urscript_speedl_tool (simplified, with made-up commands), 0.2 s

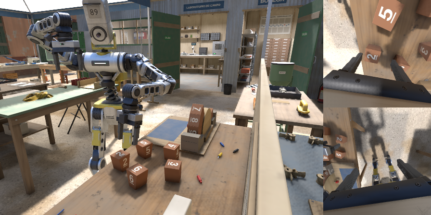R -435 98 965, 0 100 0, -98 0 20, 110. L -152 389 795, -11 98 -15, 80 0 -60, 82. Base. Camera 507, 0 30 96, 100 1 0

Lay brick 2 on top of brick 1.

right: speedl(in_tool([0.000, 0.000, 0.000, 0.00, 0.00, 0.00]), a=5)
right: rq_move(0)
left: speedl(in_tool([-0.109, -0.049, 0.076, 0.03, -0.15, 0.07]), a=5)
left: rq_move(65)
set_base([0.000, 0.000, 0.00])
